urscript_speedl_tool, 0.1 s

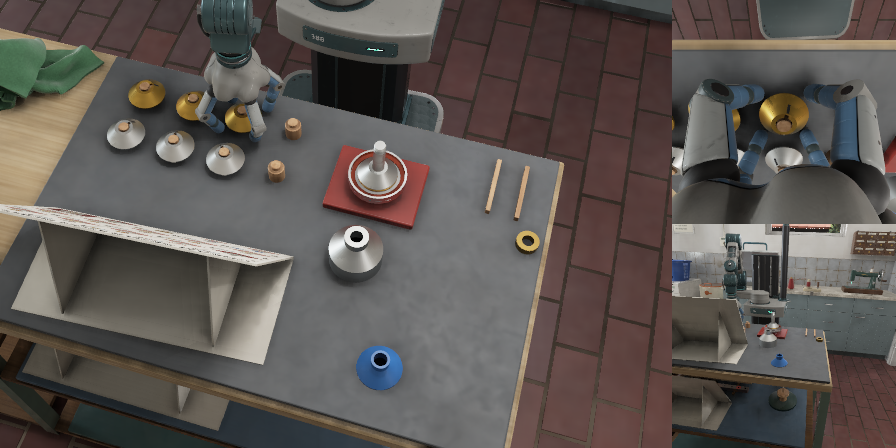R -165 1204 915, 0 100 0, 48 0 -88, 76, tips 0 -47 157, 48 0 158, 0 48 157, -48 0 157. Base. Camera 1238, 0 87 50, 100 0 0

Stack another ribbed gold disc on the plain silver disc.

speedl(in_tool([0.000, 0.000, 0.000, 0.00, 0.00, 0.00]), a=5)
rq_move(154)
set_thumb([0.000, 0.056, 0.005])
set_index([-0.065, 0.000, 0.000])
set_middle([0.000, -0.062, 0.000])
set_ring([0.056, 0.000, 0.005])
set_base([0.000, 0.000, 0.00])
